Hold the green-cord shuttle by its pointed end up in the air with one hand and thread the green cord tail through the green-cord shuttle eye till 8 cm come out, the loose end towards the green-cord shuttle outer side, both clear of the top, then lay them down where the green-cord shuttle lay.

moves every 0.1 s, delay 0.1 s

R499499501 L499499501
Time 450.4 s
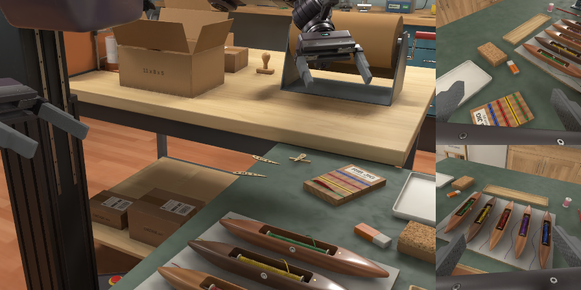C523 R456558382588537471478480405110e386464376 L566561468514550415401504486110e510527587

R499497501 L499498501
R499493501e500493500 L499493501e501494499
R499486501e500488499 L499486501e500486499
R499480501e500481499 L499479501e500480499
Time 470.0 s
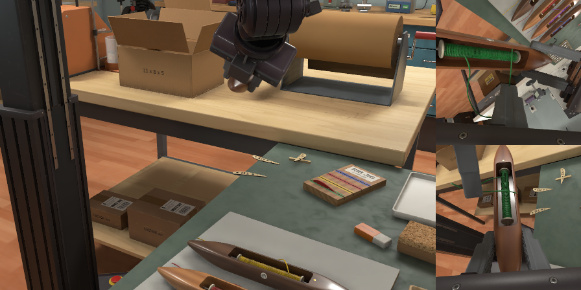C523 R514550431489562578588543479034e452475372 L511540444451569447525453415000e528491553

L496504512502500503500
L498504509501500503500
L499503506501500502500
L499502503
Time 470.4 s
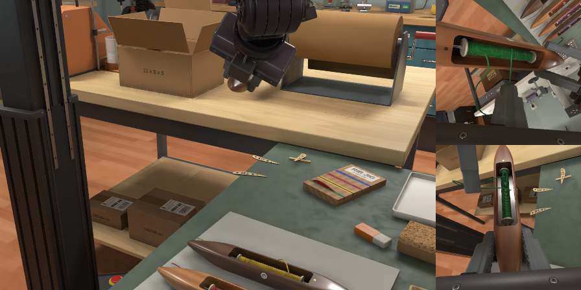C523 R514550431489562578588543479034e452475372 L510542448448568449527456414000e527492555

L500502501
L501502501
L501502501
L501502500
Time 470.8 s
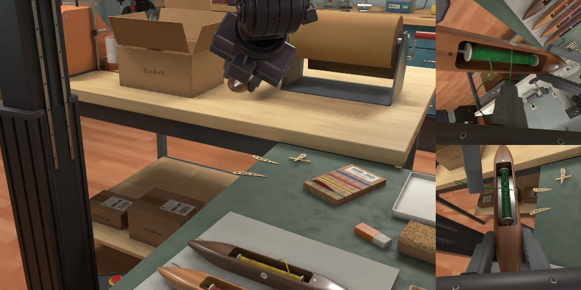C523 R514550431489562578588543479034e452475372 L511543449448568449527457414000e527492555

L501502500
L502502500
L503502500
L505500500499501500500
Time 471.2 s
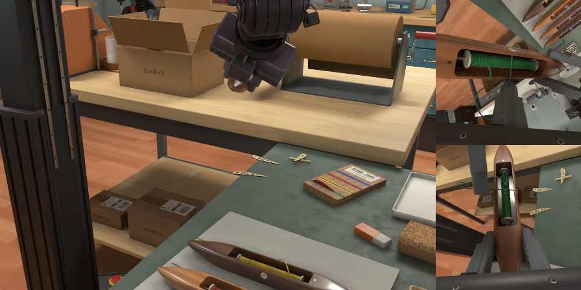C523 R514550431489562578588543479034e452475372 L512544448448568449527457414000e527492555

L508498501498502500500
L509498501498502500500
L508500501498502500500
L507501501498502500500
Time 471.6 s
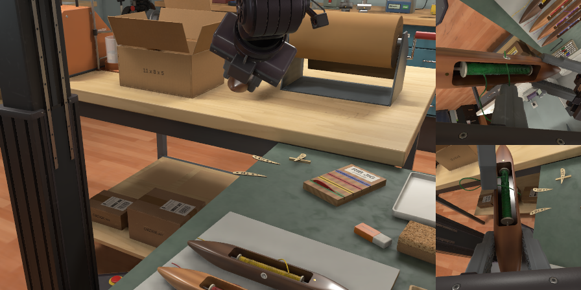C523 R514550431489562578588543479034e452475372 L516544448446567449525455414000e528491553

L507501501499502500500
L505501501499502500500
R499499501 L504500501499502500500
L502499501
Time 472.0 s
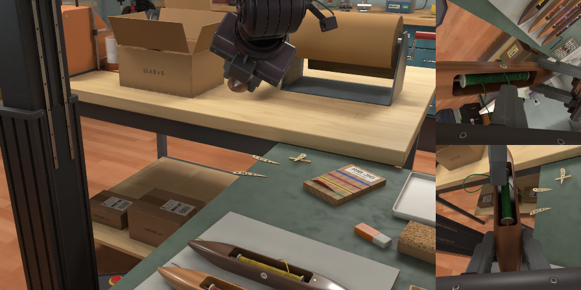C523 R514550431489562578588543479034e452475372 L519545448444566449522453415000e528490552

hold
hold
L499499501500500500513
hold
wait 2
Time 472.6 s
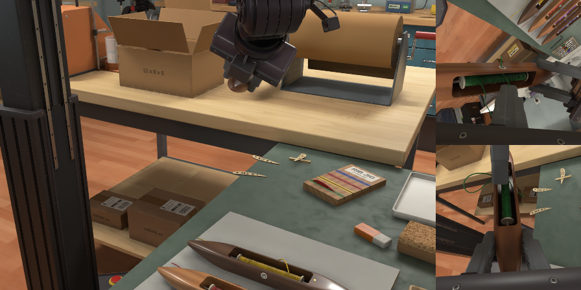C523 R514550431489562578588543479034e452475372 L520545448444566450522453414000e529490551

hold
hold
L503498501499500500500
L509494500498502500500
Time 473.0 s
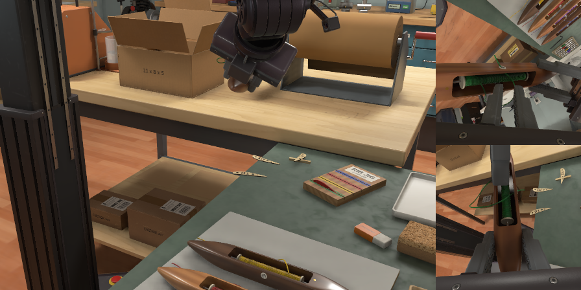C523 R514550431489562578588543479034e452475372 L520545448444566449522453415013e529489551

L514495500498503500505
L515502501498503500500e507487489
L514508503498502500515e506488491
L512511506499502500500
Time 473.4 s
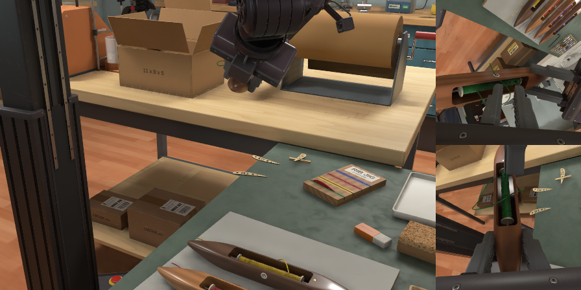C523 R514550431489562578588543479034e452475372 L526545447442564450519450415021e531486548

L509514506499502500500
L506516504
L500515501499501500500
L492513497
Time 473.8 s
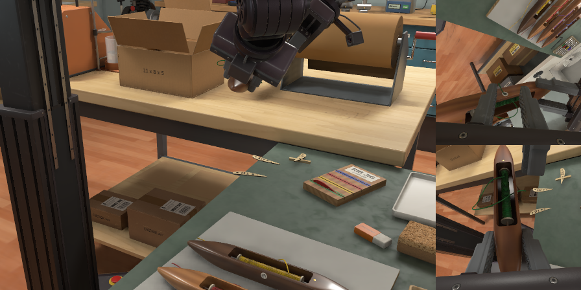C523 R514550431489562578588543479034e452475372 L530551449440563450517449416028e531485544

L486510494
L485508494
L487506496
L491504497
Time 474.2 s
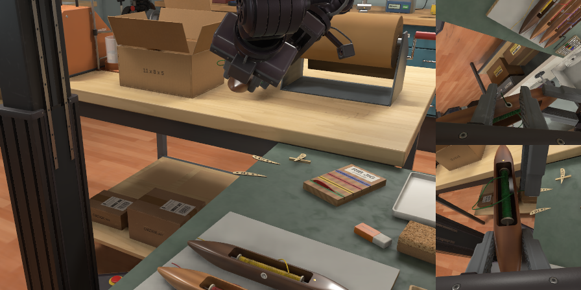C523 R514550431489562578588543479034e452475372 L525556446440563450517449416028e530488543

L495502499
L497501500
hold
hold
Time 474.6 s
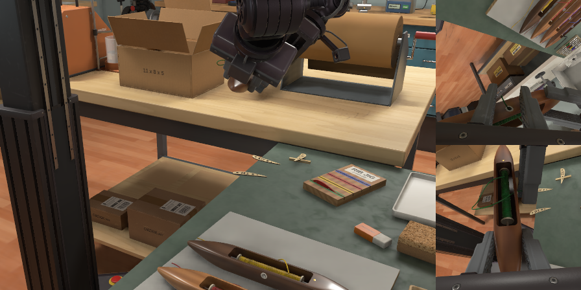C523 R514550431489562578588543479034e452475372 L523557445440563450517449416028e529489543

hold
hold
L499499502500500500472
hold
L499499501
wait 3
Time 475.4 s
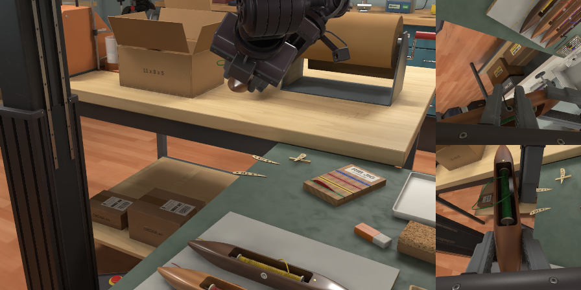C523 R514550431489562578588543479034e452475372 L523557445440563450517449416007e529489543

hold
hold
R496499502 L501502501
R492499503 L505507500
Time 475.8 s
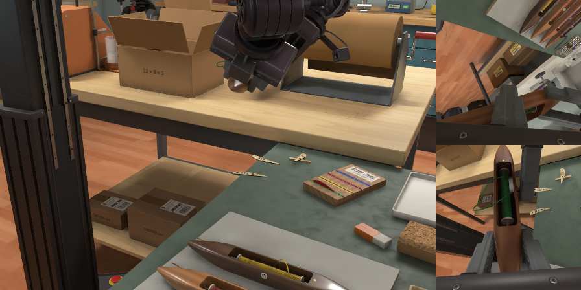C523 R514550431489562578588543479034e452475372 L524557445440563450517449416000e529489543

R489499504 L508511499
R488498504 L509513498
R488499504 L510513498
R489499504 L510513499
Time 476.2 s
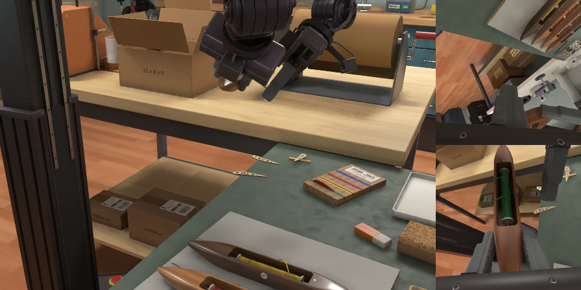C523 R510550432489562578588543479034e448475371 L528562444440563450517449416000e529489538

R490499504 L508511499
R492499503 L506509500
R494499502 L503506501
R497499502
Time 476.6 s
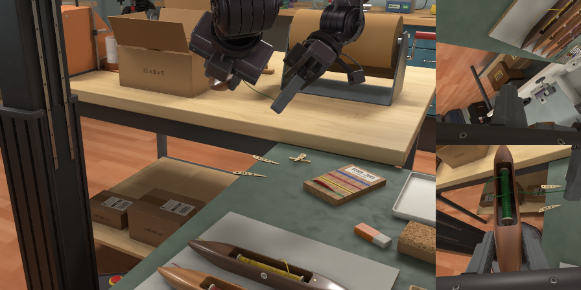C523 R506550433489562578588543479034e445476369 L531567443440563450517449416000e529489530

L499499501
L499499502
hold
hold
hold
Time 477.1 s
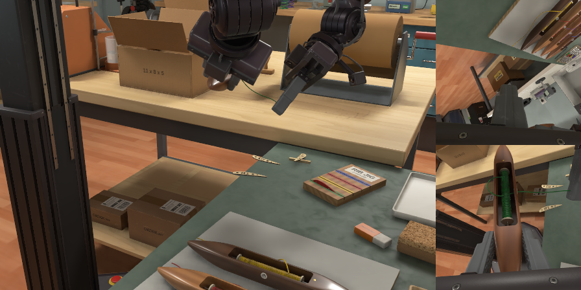C523 R506550433489562578588543479034e444476369 L532568443440563450517449416000e529489529

L498499502
hold
L498498502
hold
L498499502
L498499502499500500520
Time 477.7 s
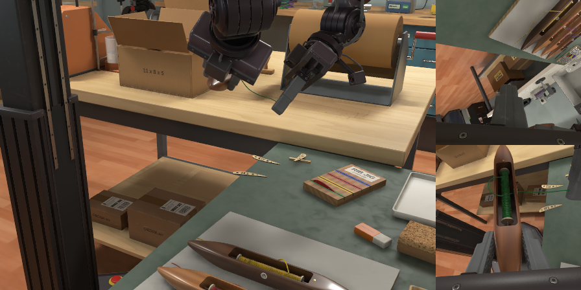C523 R506550433489562578588543479034e444476369 L532568443440563450517449416000e529489530

hold
hold
hold
hold
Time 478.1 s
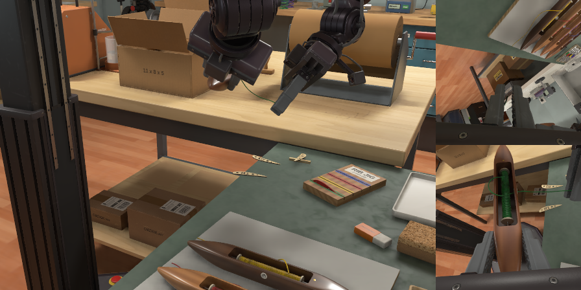C523 R506550433489562578588543479034e444476369 L532568443440562450517448416016e529489530

hold
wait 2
L502493508500500500530
L505485515
L510477523
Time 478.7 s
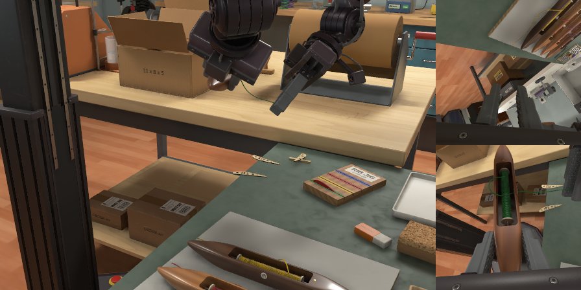C523 R506550433489562578588543479034e444476369 L532567444440562450517449416020e529489531

L512472528
R502499502500503500500 L514468531500500500500e509480524
R505499501500508500500 L515467533e509475524
R508499500500512499500 L515467533e508471522
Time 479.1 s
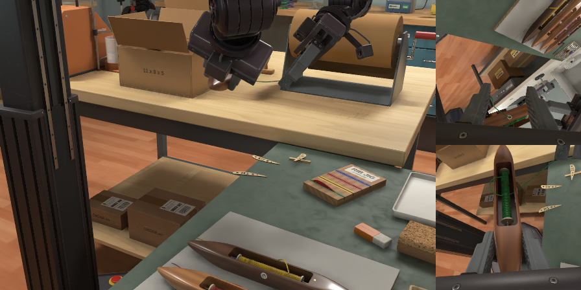C523 R507550433490562578587543477034e444476369 L538555455441563450517449416050e532483544

R511499498499514498500 L514467533e506469520
R513499498499516498500 L514467532e505469516
R513499499500518498500 L514469530e504470512
R514499499500518497500 L512474525e503475507
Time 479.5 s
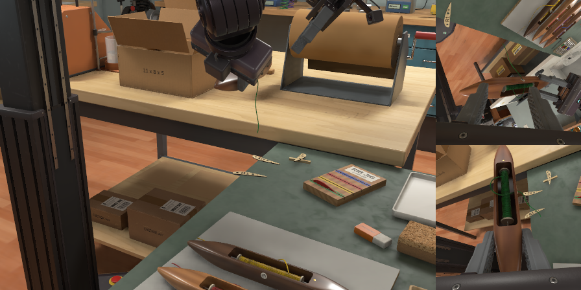C523 R512550432507563577581541459034e436477367 L545541469441563450517449416050e535470555

R514499497499518497500 L509478521e501479505
R514500496499518498500 L506483516e501482502
R513500496500517498500 L504489512
R513500496499517498500 L501494506
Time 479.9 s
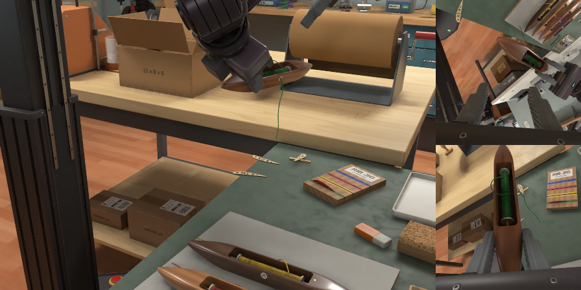C523 R519550431530563571568538437034e427479366 L550531479441563450517448416050e535460561

R512501494499518498500
R511502493499518498500
R511504492499518498500
R510504491499518498500
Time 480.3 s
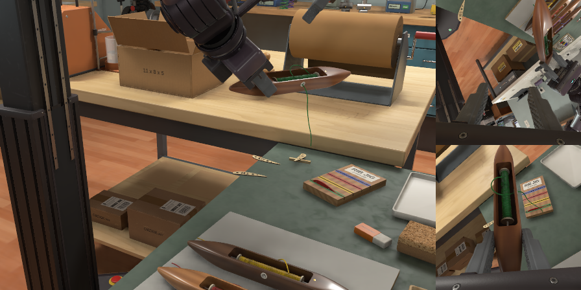C523 R524551428550563559549536420034e421480366 L551529480440563450517449416050e535459561

R510504489499517498500
R510506488498517498500
R509507488498518499500
R508508487499518499500
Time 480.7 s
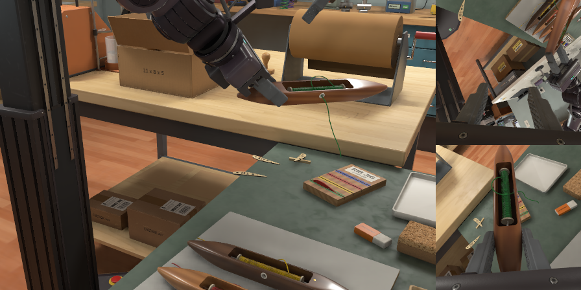C523 R530554423565563542527533409034e419482367 L551530480440563450517449416050e535459561

R508508485499517499500
R507509484498517499500
R506510483498518499500
R505511482498518499500
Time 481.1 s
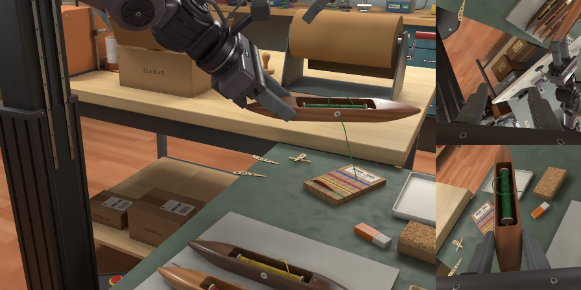C523 R533558416574563521501531405034e418485368 L551530480440563450517449416050e535459561

R505511482498518499500
R505511482498517499500e510512506
R505510483498516499500
R504509485498515499500
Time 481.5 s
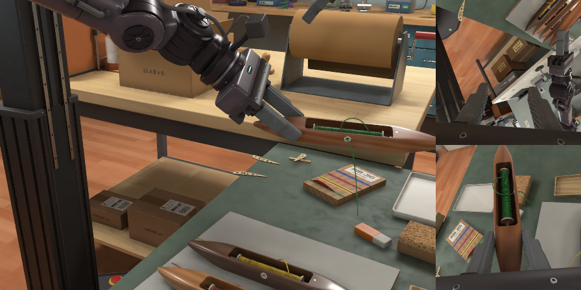C523 R536563408578563499475528407034e420490370 L551530480440563450517449416050e535459561

R503508487498513500500
R502506490499511500500
R501505491499509499500
R500504494499506499500
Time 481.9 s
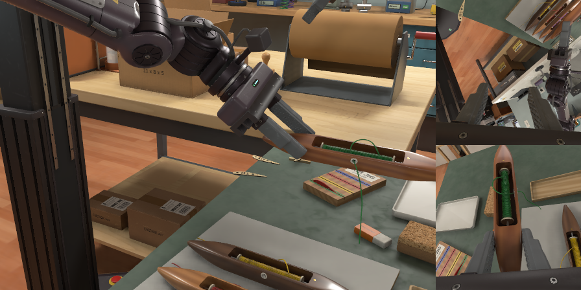C523 R538567401576563481457527414034e423495373 L551530480440563450517449416050e535459561

R500502495499505500500
hold
hold
hold
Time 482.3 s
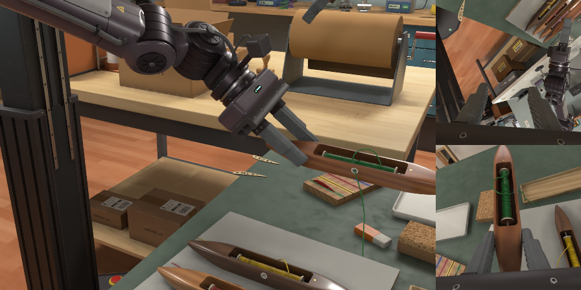C523 R539569399574563475450526417034e425497374 L551530480440563450517449416050e535459561

hold
hold
R499499500 L498500499
R499499500499500499500
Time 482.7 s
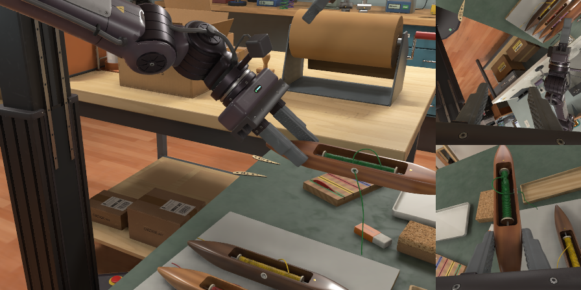C523 R539569399574563475450526417034e425497374 L551530480440563450517449416050e535459561

hold
R499499500
hold
hold
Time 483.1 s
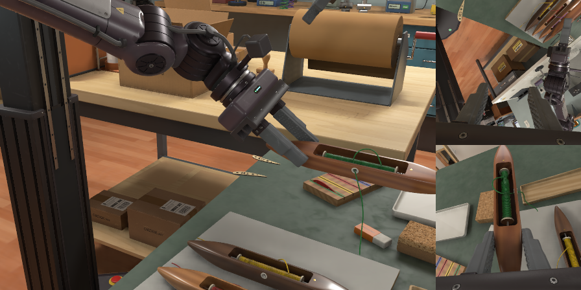C523 R539569399574562475451525417034e425497374 L551530480440563450517449416050e535459560

hold
hold
hold
hold
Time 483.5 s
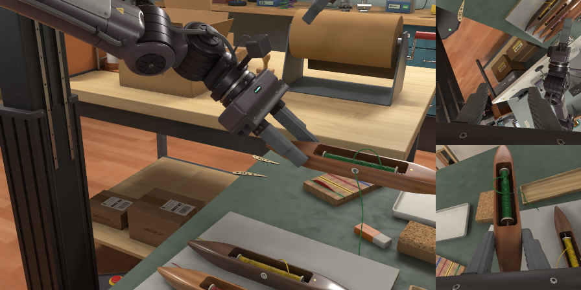C523 R539569399574562475451525417034e425497374 L551530480440563450517449416050e535459561

hold
hold
R497508500499500501500
R495519500497500502500
